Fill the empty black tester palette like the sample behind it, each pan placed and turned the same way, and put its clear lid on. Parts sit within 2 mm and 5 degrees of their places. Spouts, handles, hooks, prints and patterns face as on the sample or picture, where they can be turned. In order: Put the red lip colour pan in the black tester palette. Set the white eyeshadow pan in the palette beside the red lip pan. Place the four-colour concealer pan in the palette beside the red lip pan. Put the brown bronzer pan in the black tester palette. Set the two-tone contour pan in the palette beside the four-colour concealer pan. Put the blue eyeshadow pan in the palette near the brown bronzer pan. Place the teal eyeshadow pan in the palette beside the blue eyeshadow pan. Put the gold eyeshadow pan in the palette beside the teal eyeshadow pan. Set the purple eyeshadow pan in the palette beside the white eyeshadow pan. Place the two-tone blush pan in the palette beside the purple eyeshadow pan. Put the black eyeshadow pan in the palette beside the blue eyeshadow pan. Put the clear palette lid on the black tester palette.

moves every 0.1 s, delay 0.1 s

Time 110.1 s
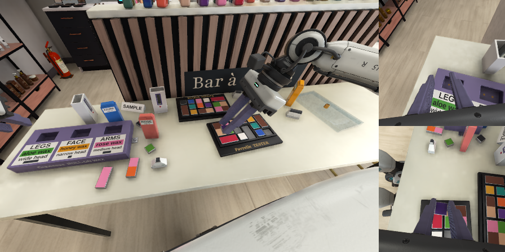C548 R531587331453588493486500599028e624536294 L370580324467579552584500554035e370527218

R532509522501494499500
R525516517500495499500
R515518510500496500500
R506517504500497500500
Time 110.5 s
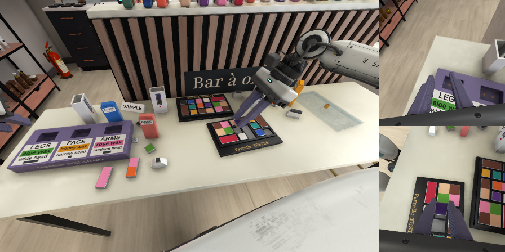C548 R544591339454588489478500598028e625536291 L370580324467579552584500554035e370527218

R502510502
hold
hold
hold
hold
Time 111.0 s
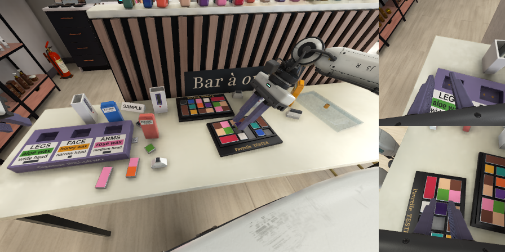C548 R544595340454588489476500597028e625537292 L370580324467579551584500554035e370527218

R500504499
R500509499501499500500
R500509500
R500507501
R500505500
